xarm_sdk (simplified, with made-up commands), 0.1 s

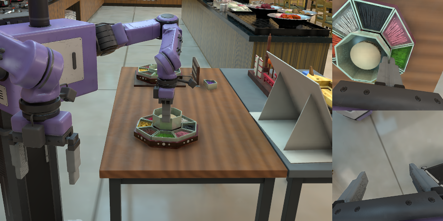R 550 -350 1028, 0 0 -100, 87 49 0, 94. L 365 266 889, -1 2 -100, 54 -84 -2, 3. Base. Camera 1093 -700 1413, -56 74 -38, 79 61 3
right.set_servo_cartesian([549.9, -349.6, 1028.5, 179.9, 0.0, 119.7])
right.set_gripper_position(850)
left.set_servo_cartesian([364.8, 266.0, 889.5, -179.0, -0.2, 32.5])
left.set_gripper_position(26)
base.move(0.0, 0.0, 0.0)

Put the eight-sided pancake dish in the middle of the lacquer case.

right.set_servo_cartesian([549.7, -349.9, 1028.4, 179.9, 0.0, 119.7])
left.set_servo_cartesian([364.0, 265.7, 883.4, -178.6, -0.2, 32.5])
left.set_gripper_position(0)
